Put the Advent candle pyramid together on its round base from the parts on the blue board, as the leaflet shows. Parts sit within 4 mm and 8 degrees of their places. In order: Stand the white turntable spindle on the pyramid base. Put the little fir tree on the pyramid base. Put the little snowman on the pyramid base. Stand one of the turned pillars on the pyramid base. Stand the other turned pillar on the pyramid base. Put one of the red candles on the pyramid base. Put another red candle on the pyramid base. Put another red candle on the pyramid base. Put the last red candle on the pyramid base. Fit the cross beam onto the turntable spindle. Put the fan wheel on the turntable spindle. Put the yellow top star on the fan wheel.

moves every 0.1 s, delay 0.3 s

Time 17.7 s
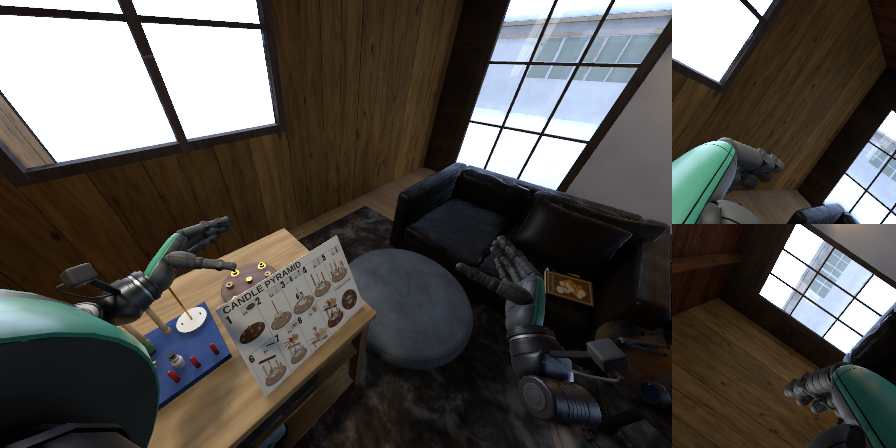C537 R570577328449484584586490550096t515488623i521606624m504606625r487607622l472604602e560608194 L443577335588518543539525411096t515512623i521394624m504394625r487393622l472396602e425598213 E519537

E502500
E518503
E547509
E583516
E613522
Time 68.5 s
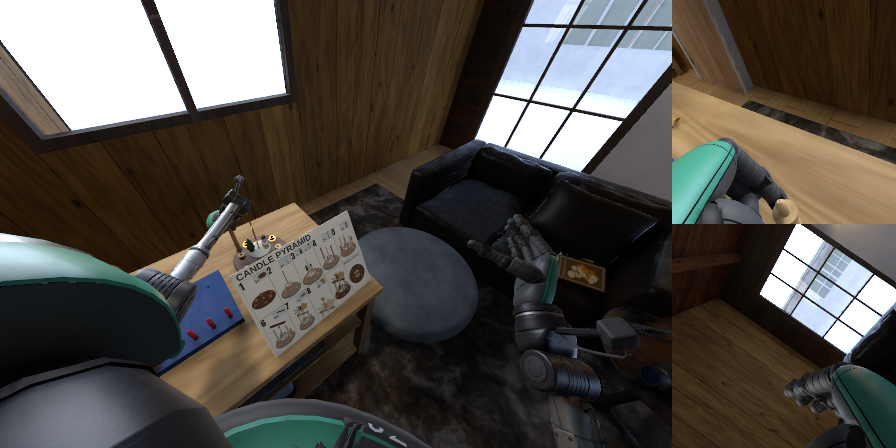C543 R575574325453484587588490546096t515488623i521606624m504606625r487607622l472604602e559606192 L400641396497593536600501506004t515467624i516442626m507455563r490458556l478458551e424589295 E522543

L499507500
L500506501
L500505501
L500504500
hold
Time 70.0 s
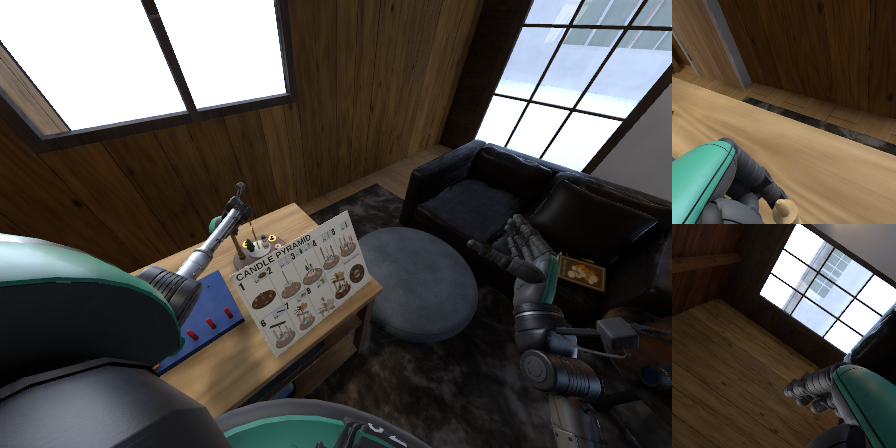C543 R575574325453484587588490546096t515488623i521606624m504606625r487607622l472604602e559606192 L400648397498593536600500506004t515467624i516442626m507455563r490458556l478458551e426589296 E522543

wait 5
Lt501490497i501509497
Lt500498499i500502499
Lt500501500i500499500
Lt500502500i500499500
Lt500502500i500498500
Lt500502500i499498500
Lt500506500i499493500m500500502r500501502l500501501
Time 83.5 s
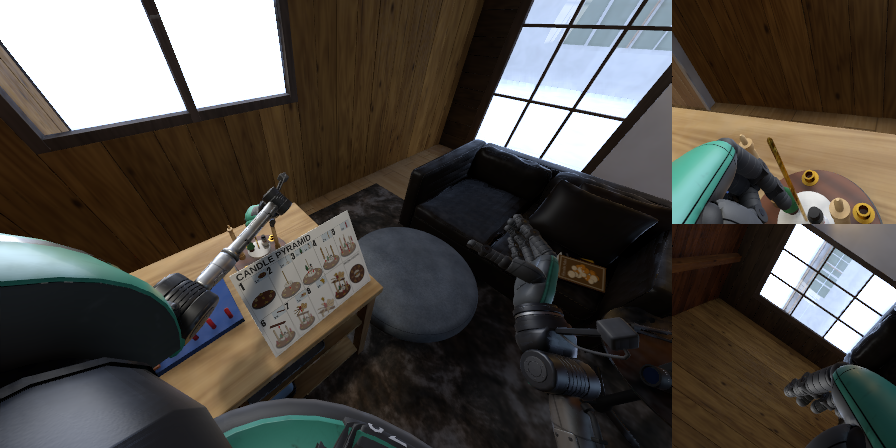C543 R575574325453484587588490546096t515488623i521606624m504606625r487607622l472604602e559606192 L434635395503594535599502484016t515475625i515431625m507456573r490459566l479461559e431594293 E522543

L464501455495495498500t500497500i500502500m499500500r500501500l500499500e473501464
L463502456495495498500t501492498i501508498m500500499r500500498l500500499e475499464
L462503456495494498500t499504501i499498501m500500501r500500501l500500501e477497464
L461505457496494498500
L460505458496495499500t499505501
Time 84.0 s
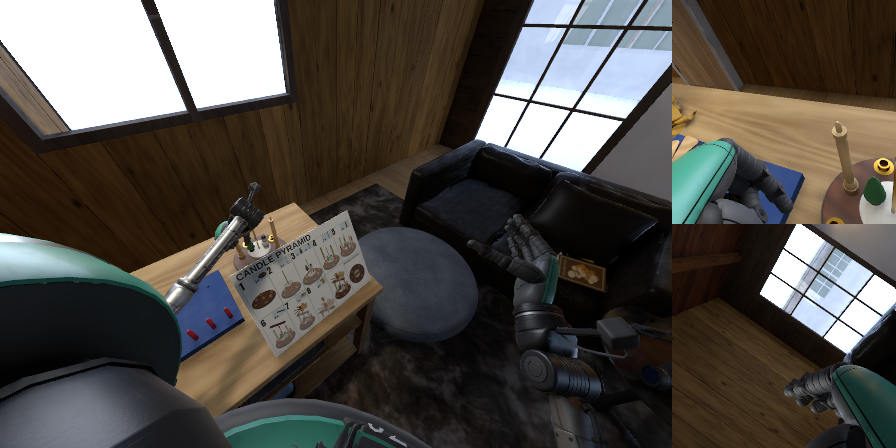C543 R575574325453484587588490546096t515488623i521606624m504606625r487607622l472604602e559606192 L420633370504596528600498493008t516469624i516436624m506456573r490459565l478461559e416597274 E522543

L460506459495495499500
L460506460495495499500e487492465
L459506460496495498500e489490465
L458507460496495498500e492490466
L458507461496495499500e495491468
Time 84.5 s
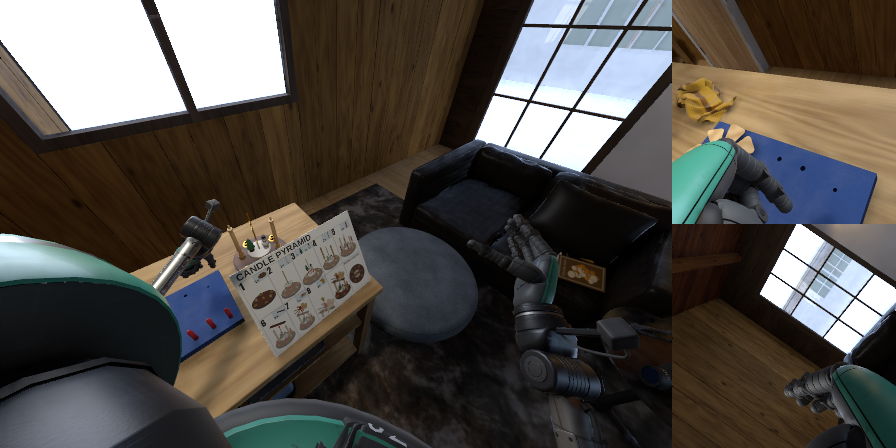C543 R575574325453484587588490546096t515488623i521606624m504606625r487607622l472604602e559606192 L400635348505598521600494502012t515473625i515434625m506456574r490459566l478461560e407596254 E522543

L459508461496495499500e496491471
L459508462496495499500e497490473
L458508462496495498500e498490475
L458507462496495498500e498490478
L458508462496495499500e498490481
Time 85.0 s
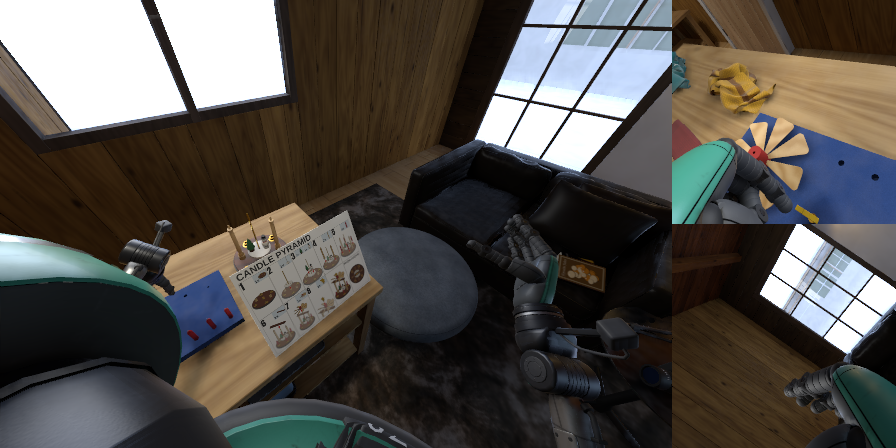C543 R575574325453484587588490546096t515488623i521606624m504606625r487607622l472604602e559606192 L379638327507599515599491511012t515472624i515434625m506456574r490459566l478461560e404591237 E522543

L457508463496495499500e498490484
L457509463496495499500e497490487
L458509463497495499500e496490489
L458509463497495499500e495491492
L457509463496495498500e493491496
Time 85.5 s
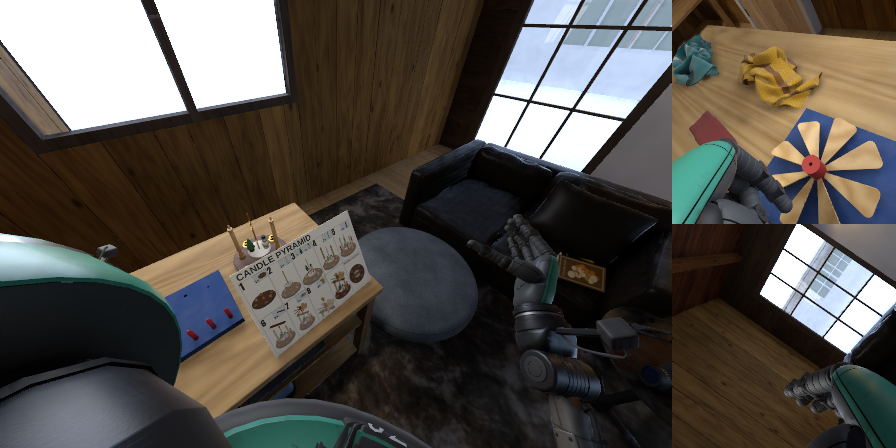C543 R575574325453484587588490546096t515488623i521606624m504606625r487607622l472604602e559606192 L357641307510599509597489521012t515472624i515434625m506456574r490459566l478461560e403586226 E522543

L457510464496494498500e492491499
L457510464496494499500
L459509465496495499500
L461509467496495499500
L468508473496495499500
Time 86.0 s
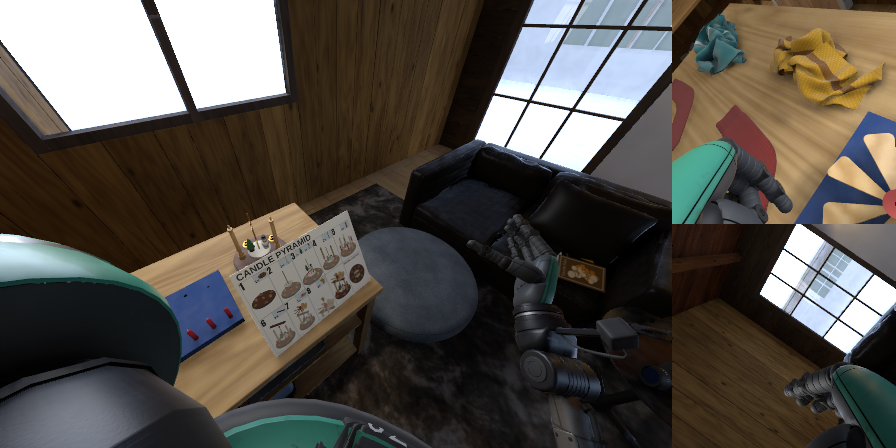C543 R575574325453484587588490546096t515488623i521606624m504606625r487607622l472604602e559606192 L333646286513599503594486532012t515472624i515434625m506456574r490459566l478461560e399581223 E522543

L477506481497496499500
L487504489498498500500
L495502495
hold
hold
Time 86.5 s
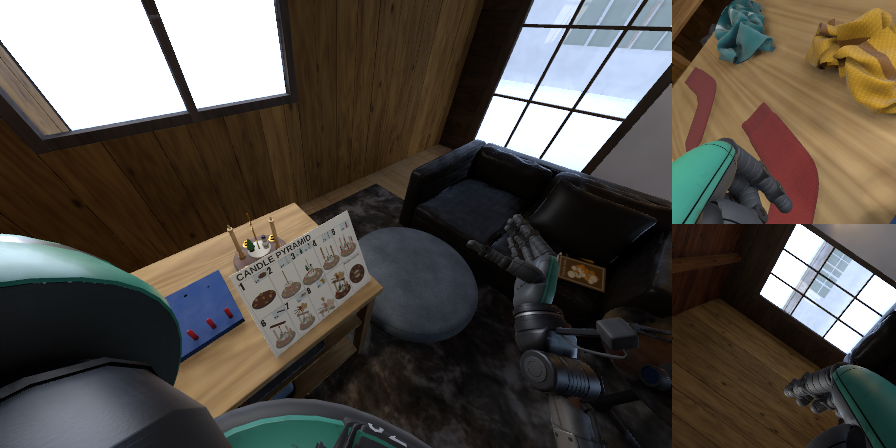C543 R575574325453484587588490546096t515488623i521606624m504606625r487607622l472604602e559606192 L318650272516599498591486539012t515472624i515434625m506456574r490459566l478461560e396579227 E522543

hold
hold
hold
B505498494
B514495483
B523491470
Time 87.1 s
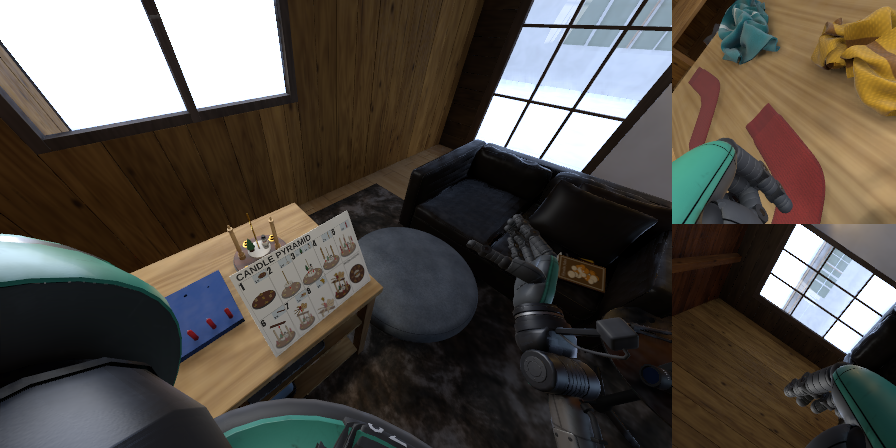C543 R575574325453484587588490546096t515488623i521606624m504606625r487607622l472604602e559606192 L316650271516599498591487540012t515472624i515434625m506456574r490459566l478461560e395579228 E522543

B531487459
B539483450
B544481444
B545481441
B544481441
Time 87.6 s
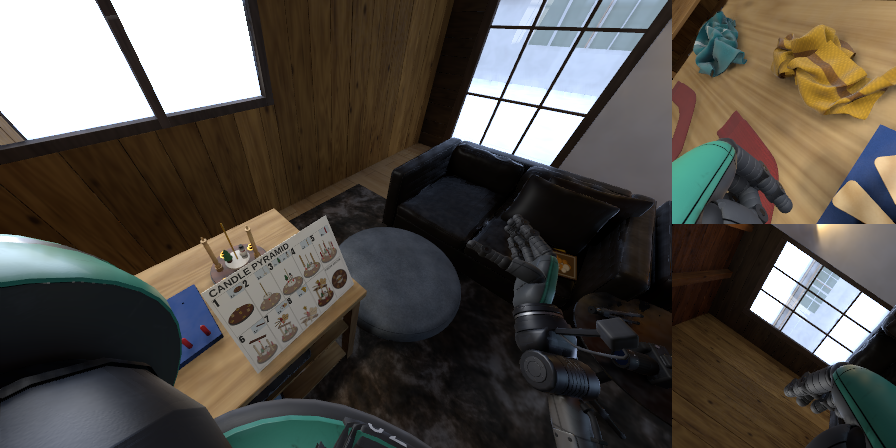C543 R575574325453484587588489546096t515488623i521606624m504606625r487607622l472604602e558606192 L317650271516599498591486540012t515472624i515434625m506456574r490459566l478461560e395579224 E522543

L499501499500499500500 B542481445
B538483451
B532487459
B524491469
L498503498 B514495482
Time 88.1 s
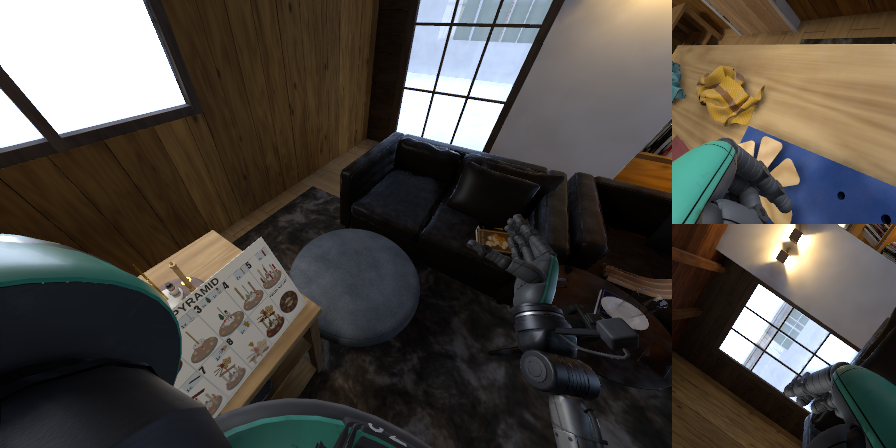C543 R575574325453484587588490546096t515488623i521606624m504606625r487607622l472604602e558606191 L316650271516599497590487541012t515472624i515434625m506456574r490459566l478461560e394579224 E522543

hold
hold
hold
hold
hold
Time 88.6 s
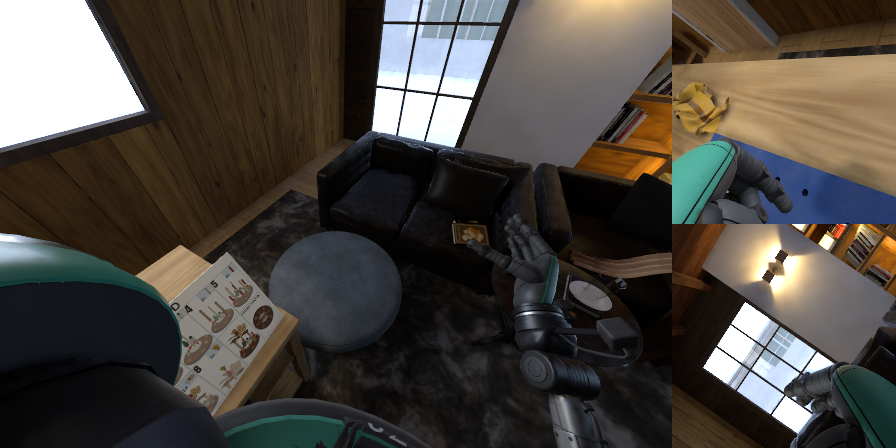C543 R575574325453484587588490546096t515488623i521606624m504606625r487607622l472604602e559606192 L316650271515599497590487541012t515473624i515434625m506456574r490459566l478461560e395579228 E522543

hold
hold
hold
hold
hold
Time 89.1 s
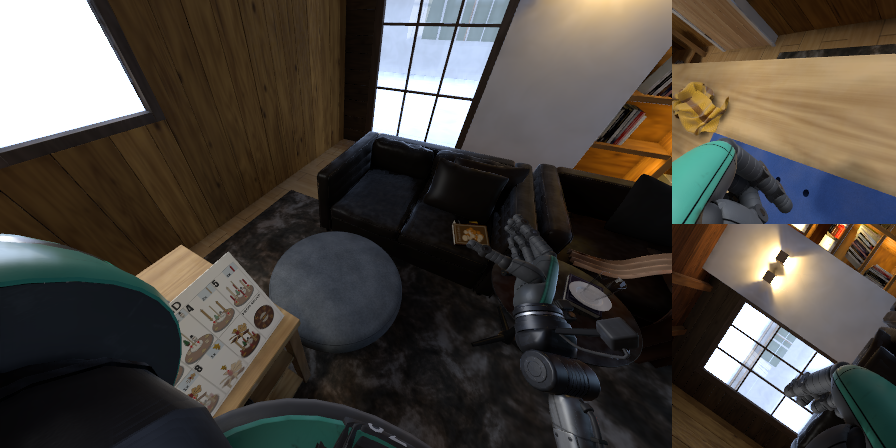C543 R575574325453484587588490546096t515488623i521606624m504606625r487607622l472604602e558606192 L316650271515599497590487541012t515473624i515434625m506456574r490459566l478461560e395579227 E522543

L503496496497497499500
L506492490494494498500
L511496480491490496500
L516504470488487495500
L519512464486486495500
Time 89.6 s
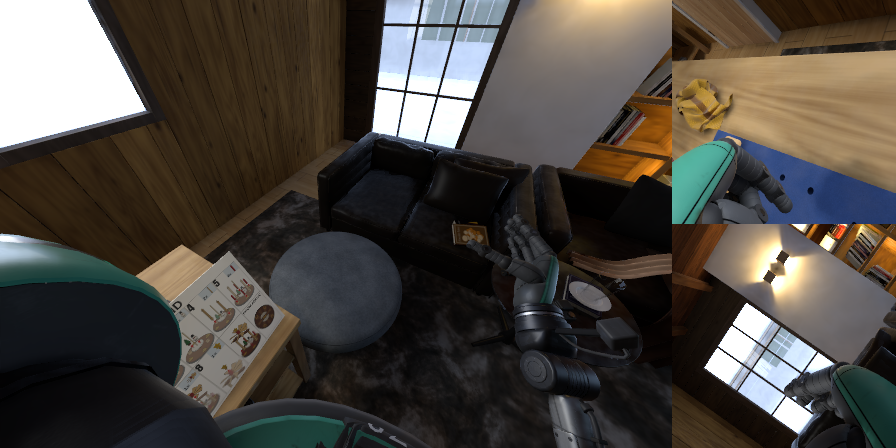C543 R575574325453484587588490546096t515488623i521606624m504606625r487607622l472604602e559606192 L317649269517599496589487543012t515473624i515434625m506456574r490459566l478461560e395579228 E522543

L520517462486486494500
L522521461487485494500
L522524462487486494500
L521527465487487495500
L519528470488489495500
